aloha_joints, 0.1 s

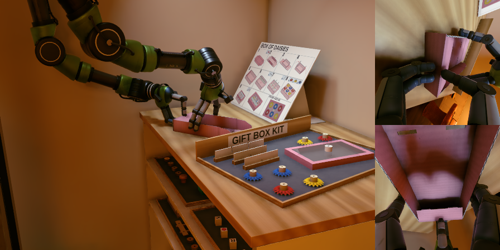R joints -12 25 57 35 -54 146, 611 -17 35, -17 21 -96, -79 -61 1, 120, tips 0 -70 146, 12 69 147, -12 67 148. L joints 1 0 67 107 -56 62, 555 54 32, 47 -60 -64, 40 -50 77, 10, tips 0 15 129, 12 -13 131, -12 -12 130. Torso joints 720. Base. Camera 174 -1280 413, 27 92 -28, 96 -29 -3
[0.010, 0.002, 1.176, 1.862, -0.975, 1.085, 0.08, 0.000, 0.015, 0.129, 0.012, -0.013, 0.131, -0.012, -0.012, 0.130, -0.217, 0.433, 0.993, 0.613, -0.941, 2.554, 0.96, 0.000, -0.070, 0.146, 0.012, 0.069, 0.147, -0.012, 0.067, 0.148, 0.720, 0.000, 0.000, 0.000]

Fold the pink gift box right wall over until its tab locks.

[-0.018, -0.006, 1.241, 1.735, -0.900, 1.207, 0.08, 0.000, 0.015, 0.130, 0.012, -0.013, 0.130, -0.012, -0.012, 0.130, -0.217, 0.433, 0.991, 0.614, -0.939, 2.554, 0.84, 0.000, -0.062, 0.148, 0.012, 0.065, 0.148, -0.012, 0.057, 0.150, 0.720, 0.000, 0.000, 0.000]
